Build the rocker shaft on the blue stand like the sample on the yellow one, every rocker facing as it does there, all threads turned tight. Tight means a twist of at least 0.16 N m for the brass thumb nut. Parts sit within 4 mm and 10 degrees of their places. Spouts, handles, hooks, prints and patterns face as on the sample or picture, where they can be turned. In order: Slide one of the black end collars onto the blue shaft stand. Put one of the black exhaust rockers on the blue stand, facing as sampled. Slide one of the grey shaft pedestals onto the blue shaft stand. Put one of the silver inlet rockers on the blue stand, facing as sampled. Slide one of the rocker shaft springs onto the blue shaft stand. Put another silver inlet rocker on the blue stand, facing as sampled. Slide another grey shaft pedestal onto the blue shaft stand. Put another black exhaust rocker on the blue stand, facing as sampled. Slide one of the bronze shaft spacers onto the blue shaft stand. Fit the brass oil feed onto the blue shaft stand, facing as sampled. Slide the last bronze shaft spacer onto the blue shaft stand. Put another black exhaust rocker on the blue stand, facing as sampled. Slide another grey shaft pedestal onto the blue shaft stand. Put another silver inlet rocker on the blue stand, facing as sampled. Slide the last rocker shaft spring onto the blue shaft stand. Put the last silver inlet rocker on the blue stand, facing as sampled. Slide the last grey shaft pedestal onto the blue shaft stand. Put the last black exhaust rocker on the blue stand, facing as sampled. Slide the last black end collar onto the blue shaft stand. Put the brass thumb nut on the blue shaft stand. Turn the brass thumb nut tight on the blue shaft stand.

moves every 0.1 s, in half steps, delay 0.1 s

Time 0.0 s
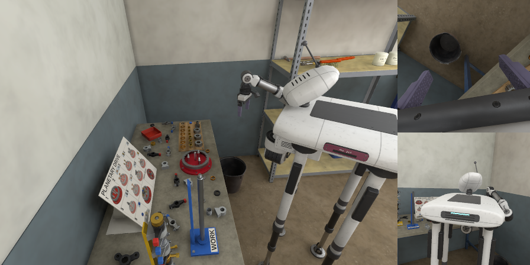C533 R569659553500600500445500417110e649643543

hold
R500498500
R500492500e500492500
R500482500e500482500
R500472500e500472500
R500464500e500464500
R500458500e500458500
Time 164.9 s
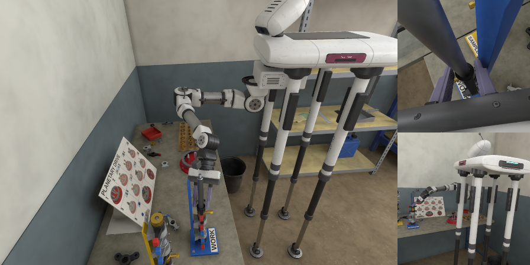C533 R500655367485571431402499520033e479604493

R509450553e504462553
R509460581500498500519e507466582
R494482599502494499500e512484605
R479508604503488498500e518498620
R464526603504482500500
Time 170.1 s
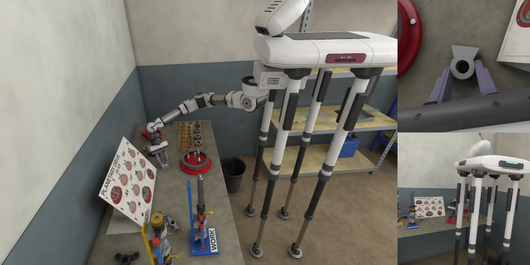C533 R445709487531585457418500442035e503637555

R506448487500504500500
R517436471500512500500
R528430453500522500500
R537428438500528500500
R544430429499530498500
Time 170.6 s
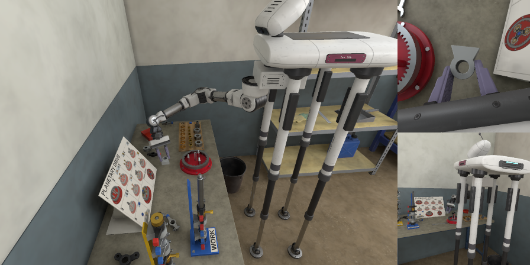C533 R450692477525585453411501455035e506628561

R546432425497532499500
R545436424498534501500
R545438424500536500500
R547438423499536498500
R547440423499534498500
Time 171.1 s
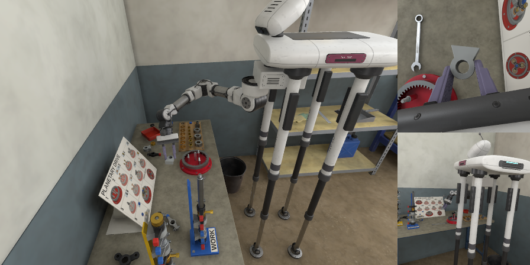C533 R461677460510585448402500481035e507620564

R547440423499534498500
R547440423500536500500
R549440422500536500500
R547440423499536498500
R547442423499536498500
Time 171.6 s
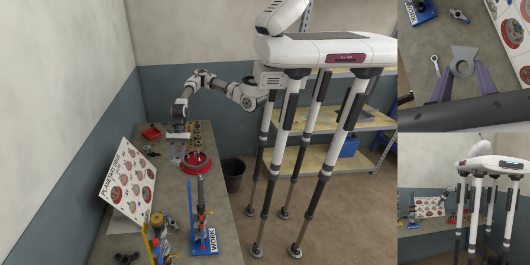C533 R474661439493585448401500513035e502601558

R547442423498536501500
R548442424500536500500e469432421
R548440424499534498500e462466418
R545440424499534498500e455494410
R545442424500536500500e455494399
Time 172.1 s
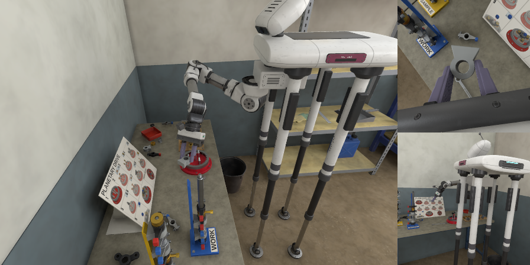C533 R486646419477585452410500543035e494584539

R546442425500536500500e461488386
R548440424498536501500e471484378
R548442424498536501500e475494370
R545442424500534500500e485500362
R546442425500534500500e498494361
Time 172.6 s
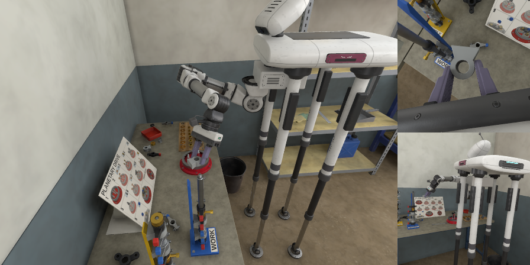C533 R498630399462584462428500569035e485582509

R548442424500534500500e517476366
R548442424500534500500e526482365
R545444428500534500500e533484377
R541450436500530500500
R530462454498522501500
